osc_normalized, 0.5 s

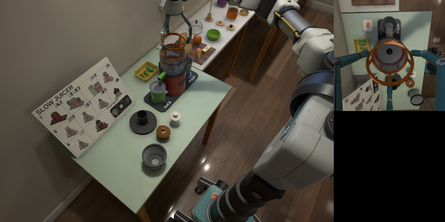R 642 -302 338, 0 0 -100, -89 46 0, 118, tips 0 -63 199, 57 34 200, -58 35 200. Base. Camera 105 367 990, 37 -43 -82, -76 -65 0

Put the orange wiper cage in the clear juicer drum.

[0.002, 0.001, -0.100, 0.000, -0.018, 0.000, -0.18, 0.000, 0.000, 0.000, 0.000, 0.000, 0.000, 0.000, 0.000, 0.000, 0.000, 0.000, 0.000]
